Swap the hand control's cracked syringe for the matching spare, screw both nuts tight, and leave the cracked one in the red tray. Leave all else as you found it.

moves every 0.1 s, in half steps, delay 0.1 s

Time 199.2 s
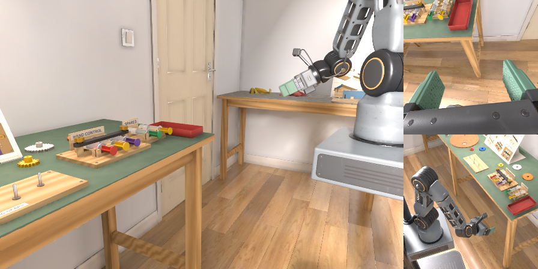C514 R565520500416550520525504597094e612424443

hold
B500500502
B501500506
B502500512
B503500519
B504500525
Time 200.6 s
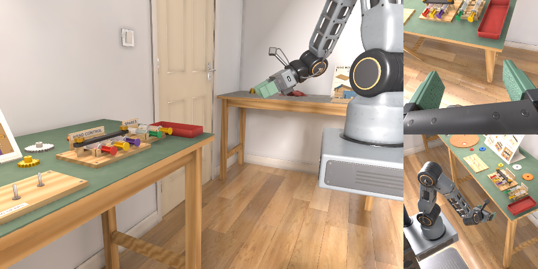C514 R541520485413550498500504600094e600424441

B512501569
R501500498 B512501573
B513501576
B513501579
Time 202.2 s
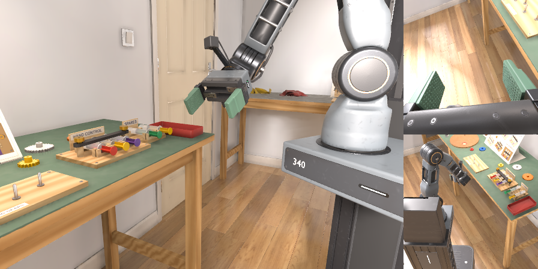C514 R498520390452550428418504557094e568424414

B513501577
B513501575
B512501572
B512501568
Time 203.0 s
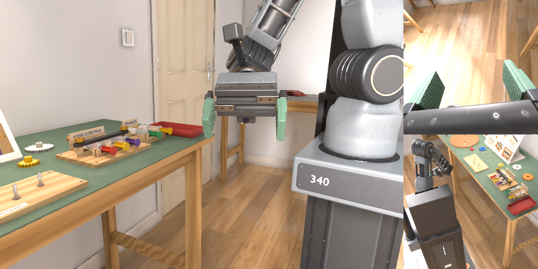C514 R512520342488550414401504516094e565424393

R498500499 B507501543
B507501538
B506501533
B504501527
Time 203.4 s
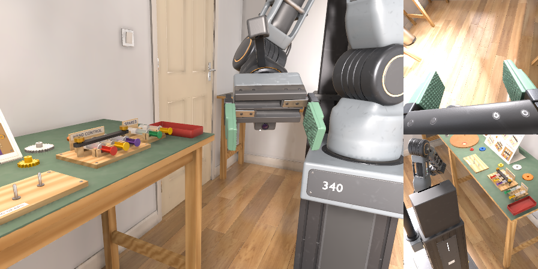C514 R519520332498550413400504505094e565424389

B503501521
R499500502 B503501516
B502501510
hold
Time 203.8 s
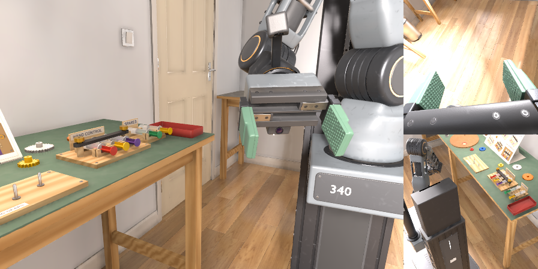C514 R524520326503550413400504498094e566424386

B502501495
B507501484
B512500472
R498500499 B516500460
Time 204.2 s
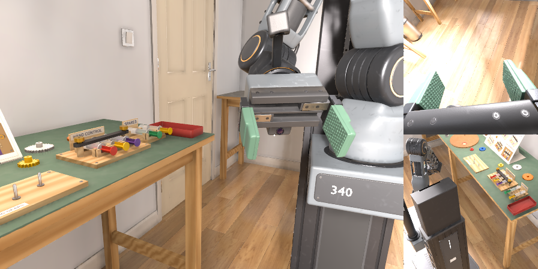C514 R522520325502550413400504500094e564424384

B521500450
R498500501 B525499440
B528499431
B531498423
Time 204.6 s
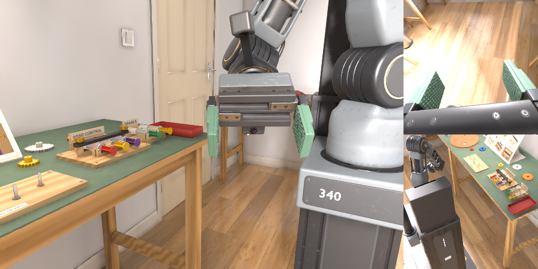C514 R510520326492550414401504511094e559424380

B534497418
B536497413
B537497415
B538497413
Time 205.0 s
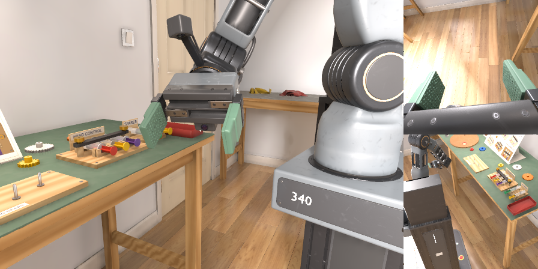C514 R485520333471550418406504535094e545424373

B538496412
B537496414
B535496420
B533497427
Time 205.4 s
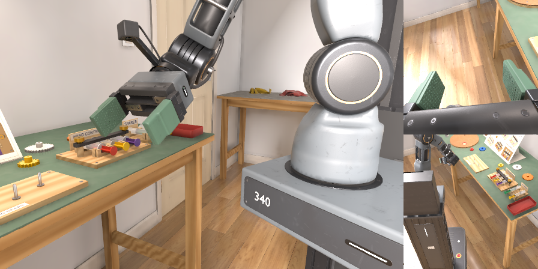C514 R465520345454550427417504555094e534424370

B531497433
B527497441
B523498449
B519498460
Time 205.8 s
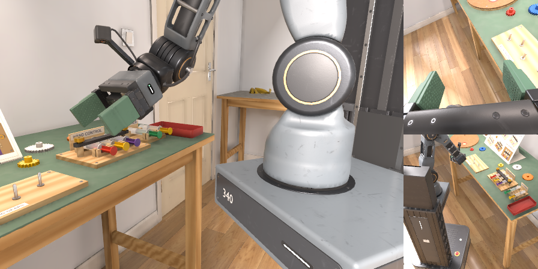C514 R450520359440550438430504571094e522424370

B516498469
B511498478
R501500498 B506499489
hold
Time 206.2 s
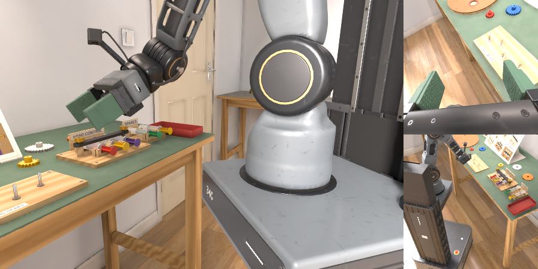C514 R443520367434550444437504578094e516424371

hold
hold
hold
R494500507500498492500 B500500500
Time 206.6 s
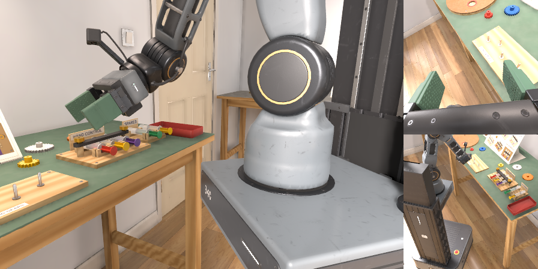C514 R443520367434550444437504578094e516424370

R486500515500496484500
R474500530501494473500
R468498545505496464500
R464496561511500459500
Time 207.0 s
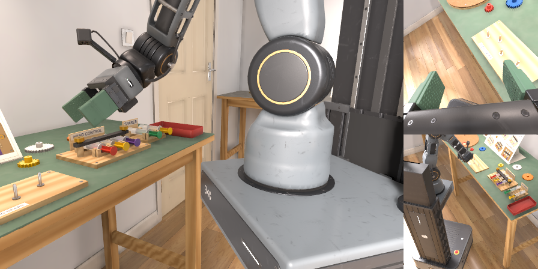C514 R440520370442557442436511576094e514425372

R461494572517506459460
R458492584521514460460
R456486592524520463460
R454480600526528465460
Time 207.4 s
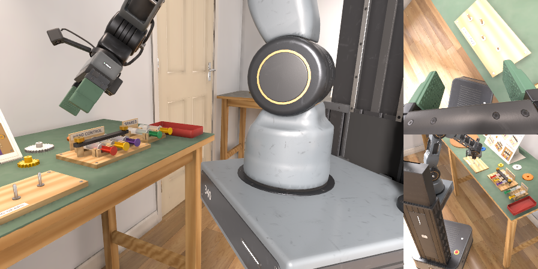C514 R431519385460578451444521580090e508427375

R453476603529532468460
R454470606530538473500
R454464608529542475500
R458462605525548474500
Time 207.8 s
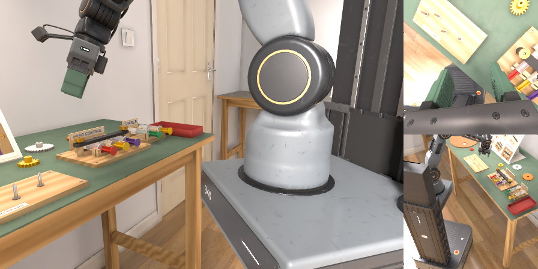C514 R421514407472593476468514594054e501431380

R465466596523552475500
R476474578517550473500
R485482556509544473500
R492492531502534478500
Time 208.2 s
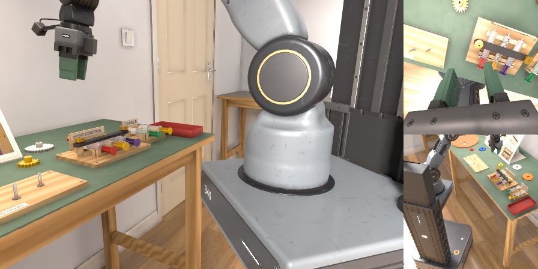C514 R414507428487599500504501600041e491437385

R499500512496522484500
R501502502496510491500
hold
hold
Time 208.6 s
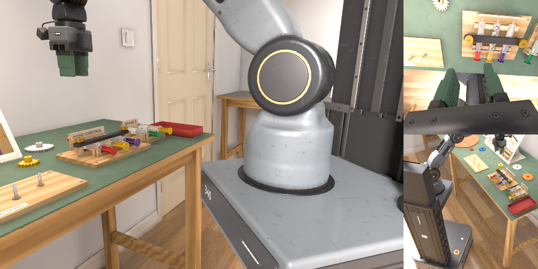C514 R413506432500600500522500598041e485443389

R501500498
hold
R500508500e500508500
R500522500e500522500
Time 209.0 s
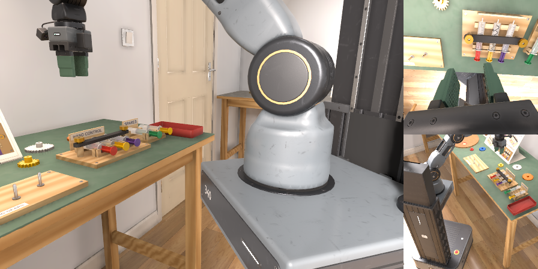C514 R413507432500600500522500598041e485444389

R500538500e500536500
R500548500e500542500
R500552500e500544500
R500548500e500542500
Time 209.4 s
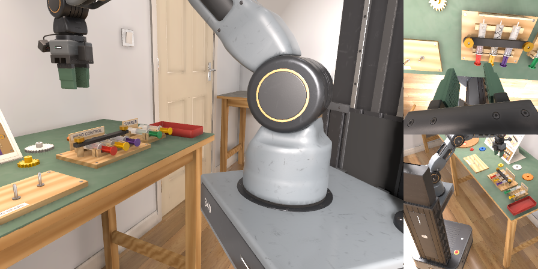C514 R413515432500600500522500598041e485450389

R500540500e500540500
R500538500e500540500
R500540500e500540500
R500540500e500540500
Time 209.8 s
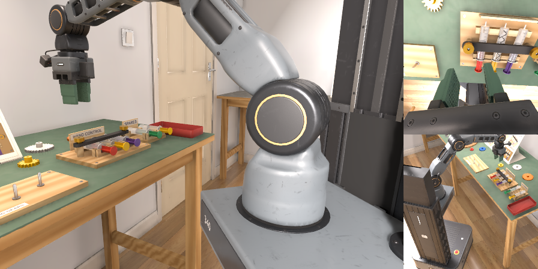C514 R413524432500600500522500598041e485459389

R500538500e500540500
R500536500e500540500
R500528500e502540499
R500516500e502526499
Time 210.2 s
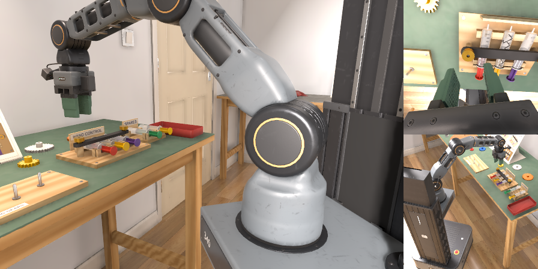C514 R413532432500600500522500598041e485467389

hold
hold
hold
hold
R499520498
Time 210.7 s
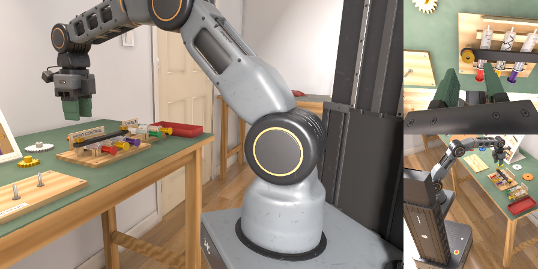C514 R413533432500600500522500598041e485470389

R497540495
R495554495498500499500
R495558497
R497552497
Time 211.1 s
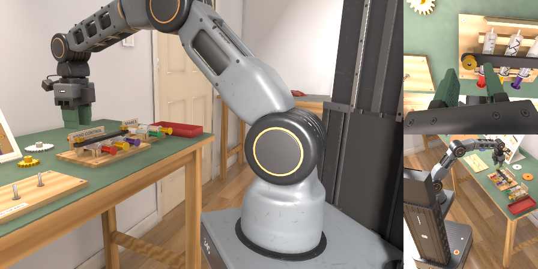C514 R413540431500600500522500598041e484472389

R499538498
R501520498
R500508500
hold
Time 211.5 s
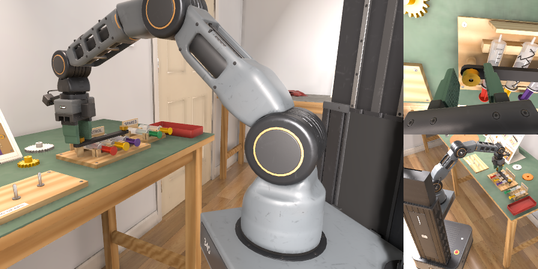C514 R412549431500600499522501598041e482474390

R500500500501500498475
hold
hold
hold
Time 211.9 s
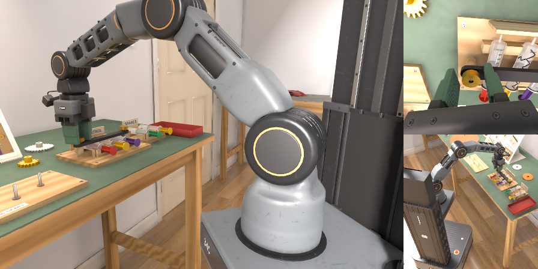C514 R412549431501600499522500598038e482474390

hold
hold
hold
hold
R500500500499456502500
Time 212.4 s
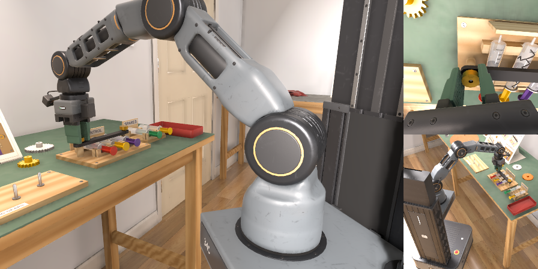C514 R412549431501600500522500598025e482474390

R500500500499410502500
R500500500500390500500
R500500500500388500500
R500500500500388500500
